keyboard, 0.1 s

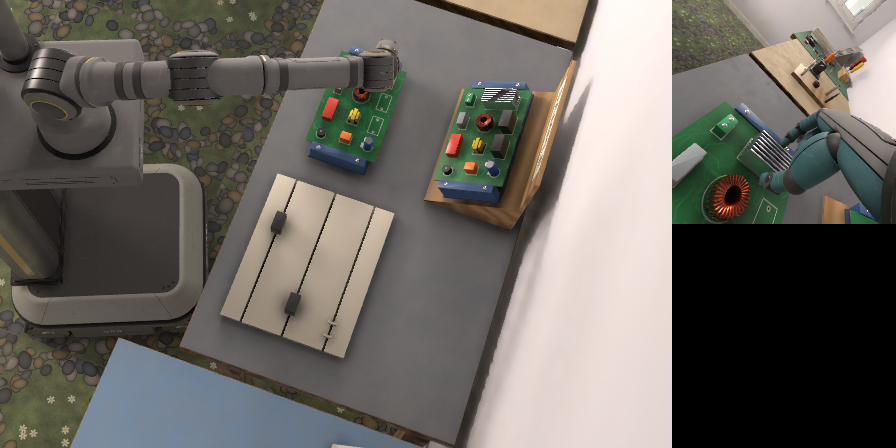R 159 1632 923, 0 100 2, 37 -2 93, 25, tips 12 14 105, 13 64 105, 6 37 58. Base. Camera 1687, 4 94 34, 100 -4 0

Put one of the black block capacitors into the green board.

> a5 r6 s8 middle 0 0 1
